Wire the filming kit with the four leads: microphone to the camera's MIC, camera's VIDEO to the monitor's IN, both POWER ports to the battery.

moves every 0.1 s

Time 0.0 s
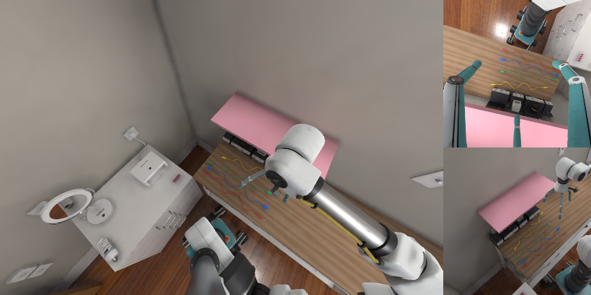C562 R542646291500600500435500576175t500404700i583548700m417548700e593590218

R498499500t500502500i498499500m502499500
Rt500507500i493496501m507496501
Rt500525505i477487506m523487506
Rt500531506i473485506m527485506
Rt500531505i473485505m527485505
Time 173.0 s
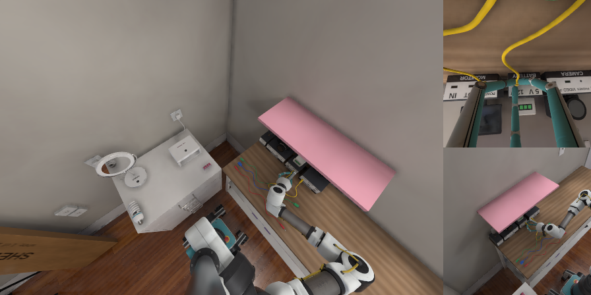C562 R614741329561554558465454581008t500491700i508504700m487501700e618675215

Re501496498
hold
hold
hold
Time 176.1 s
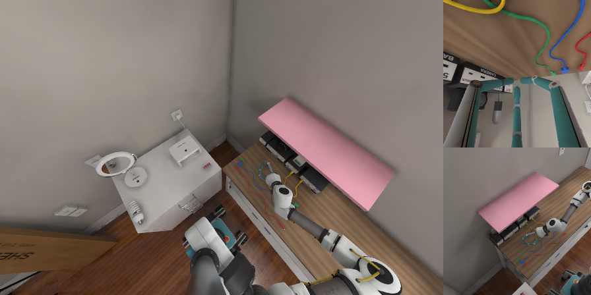C562 R569734341494560580409464520017t500484699i513507700m489506700e620656215

R465501519497474498500
R464501519497474498500
R464502519497474498500
R464503519497475498500
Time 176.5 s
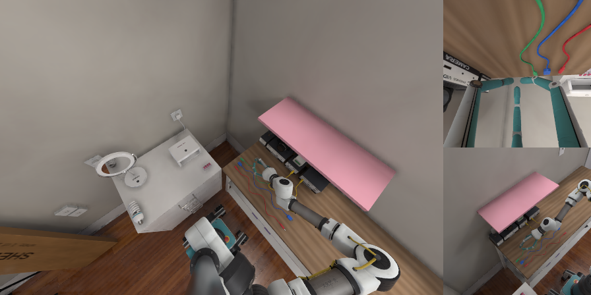C562 R555735348471563572406467491017t500484699i513507700m489506700e617648226

R465504519497475499500
R467505517497477499500
R472505514498480499500
R477505510498485499500
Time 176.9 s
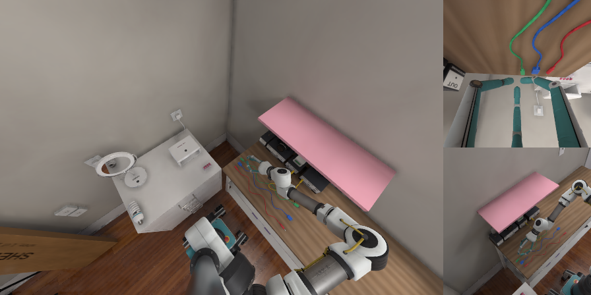C562 R544737352454566560411467468017t500484699i513507700m489506700e610642239

R484504507499489499500
R490502505
R494501502
hold
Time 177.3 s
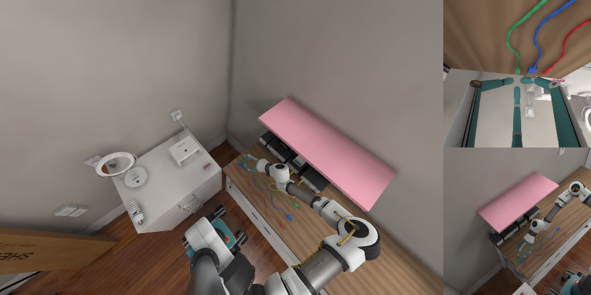C562 R540738354449566555414467460017t500484699i513507700m489506700e607640244

hold
hold
hold
R496504502
R494509505
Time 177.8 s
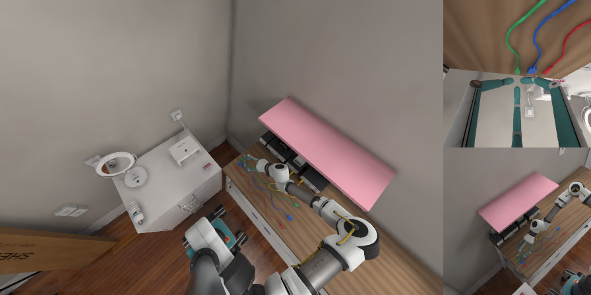C562 R539739354449566555414467460017t500484699i513507700m489506700e607641244

R492515506
R493517507
R494517505
R496515503
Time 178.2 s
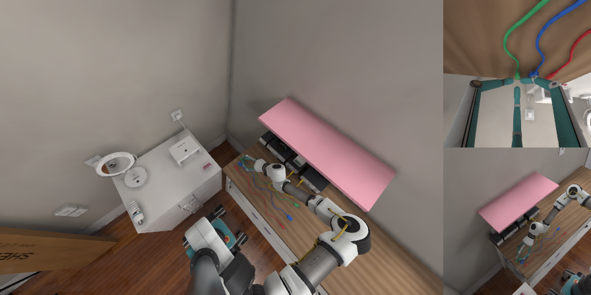C562 R537743356449567555414467460017t500484699i513507700m489506700e606646247

R497513501
R498510500
hold
R498503500i501501500
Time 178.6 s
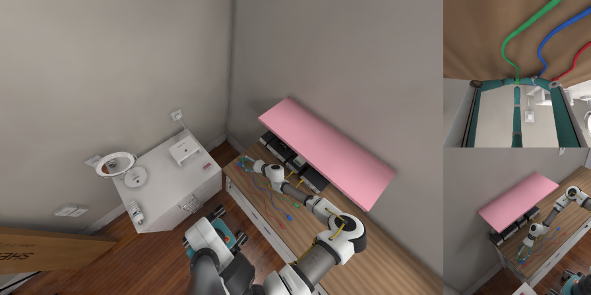C562 R537747356449566555414467460016t500485699i512507699m489506700e606649247

R499501500499501499500
Rt500500501i503501501
Ri504501502
R498500500500500500500i505501502
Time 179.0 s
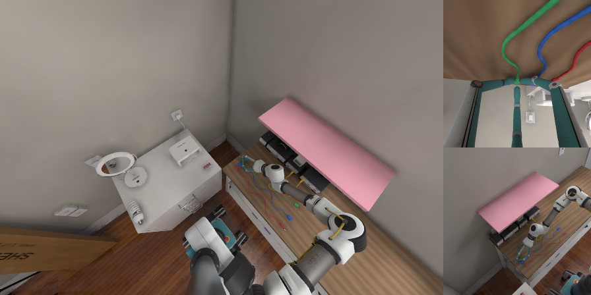C562 R537747356450567555414468461015t500486700i512508699m489506700e606649248

R498501500t500515496i486490494
Rt500516495
Rt500513496i488491495
Rt500509497i491487495
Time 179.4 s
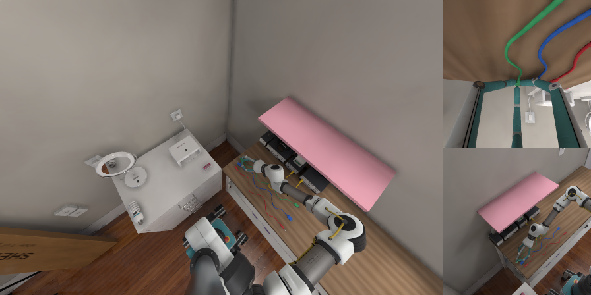C562 R537748356450567555414468460011t500491699i509510699m489506700e606649247

hold
Ri492486495
hold
hold
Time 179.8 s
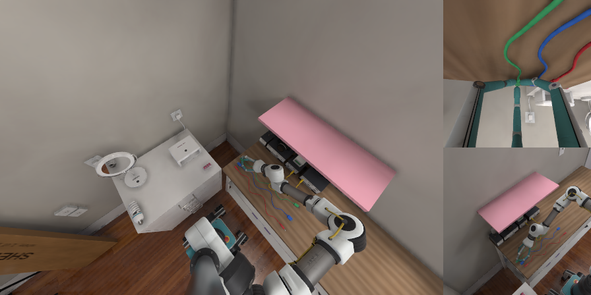C562 R537748356450567555414468460011t500491699i509509699m489506700e606649247

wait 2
R499495500
R500491500500501500500
R503482499500505500500
R508476497500509500500
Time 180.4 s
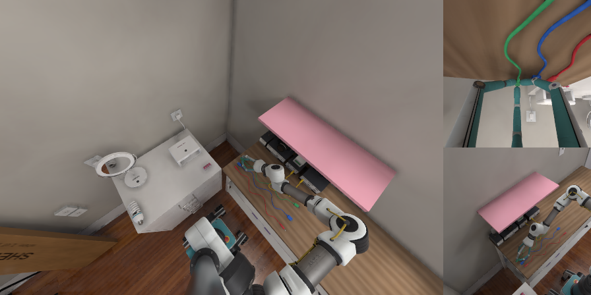C562 R538745356451567556413468463011t500491699i509509699m489506700e606648247

R514476495500515500500
R518481494500520500500
R520487492500523500500
R520491492500524500500
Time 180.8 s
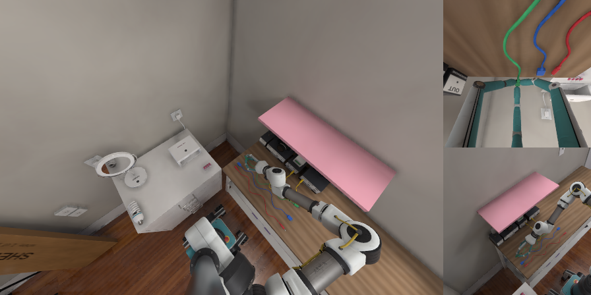C562 R544739355464567565407467482011t500491699i509509699m489506700e610644240

R519494491500524500500e509505484
R519496491500524500500e507506487
R519496492500524500500e506507489
R518497491500524500500
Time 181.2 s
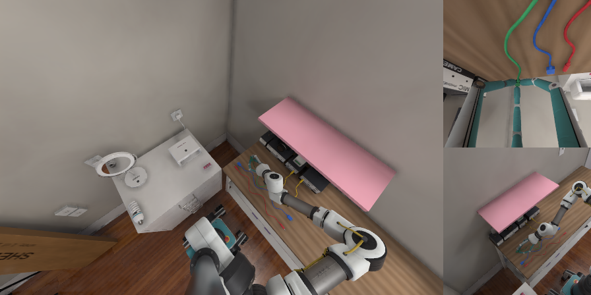C562 R552738353482567572406467507011t500491699i509509699m489506700e612646236

R517497491500525500500
R517498490500525499500
R517498491500525499500
R518499491500524499500
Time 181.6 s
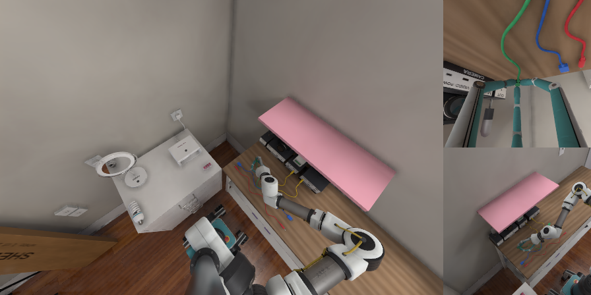C562 R560737350503567574411467533011t500491699i509509699m489506700e613650235

R518499492500524500500e496506509
R518499493500524500500
R518500494500524500500
R519500495500525499500
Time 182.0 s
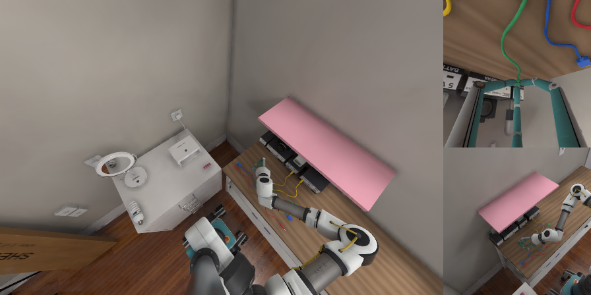C562 R566737348520567572421467552011t500491699i509509699m489506700e612651238

R519501496500525499500
R520501497500525499500e490507518
R521502499500524500500e490506517
R523502500500524500500
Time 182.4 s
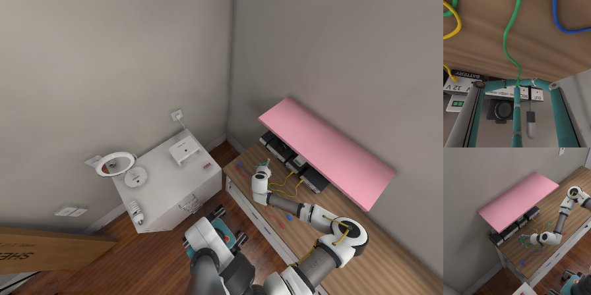C562 R576738346541567562441467574011t500491699i509509699m489506700e609654244

R525503503500524500500
R527504506500524500500
R529505509499522500500
R528506511499519500500e490508514
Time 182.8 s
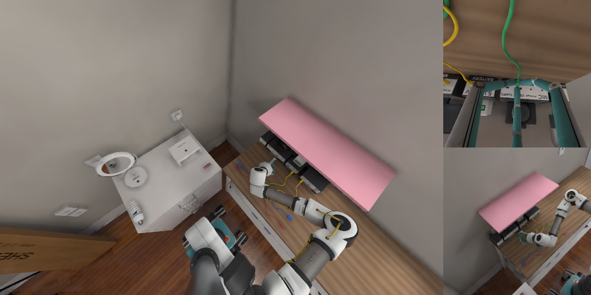C562 R586740347555567550462467586011t500491699i509509699m489506700e605657249

R525506512500513499500e492506511
R520504511500508499500
R512502508
hold
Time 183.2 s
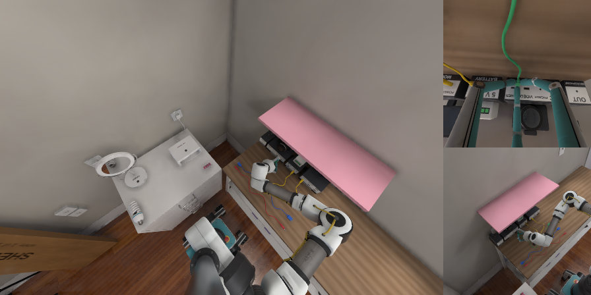C562 R593742350560567544470468590011t500491699i509509699m489506700e603659252

hold
hold
hold
R502499498500499500500
R506498497500498499500
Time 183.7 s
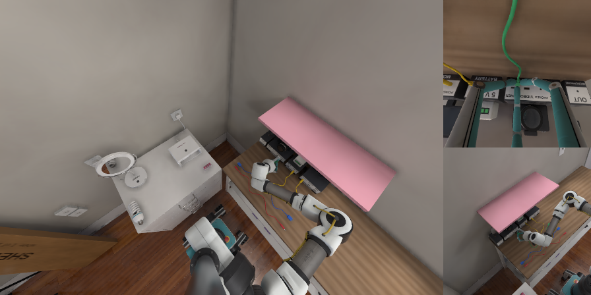C562 R593742350560567544470468590011t500491699i509509699m489506700e603659252

R509497496500497499500
R510497496500497499500
R508497498500497500500
R507497500
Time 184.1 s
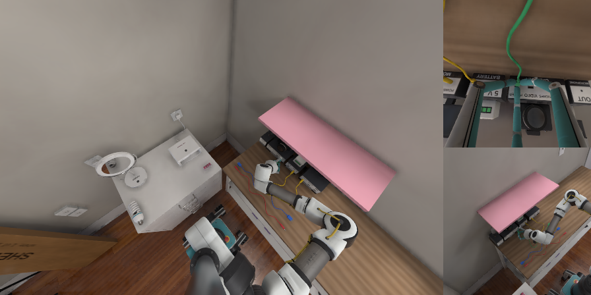C562 R597741349558567546467468589011t500491699i509509699m489506700e605658249

R504498501
hold
hold
hold
R500499501
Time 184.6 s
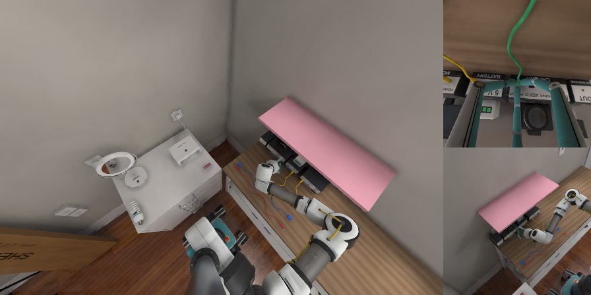C562 R598741349558567546466468588011t500491699i510509699m489506700e606658248

R501499501
R501499502
R501499502
R501499502
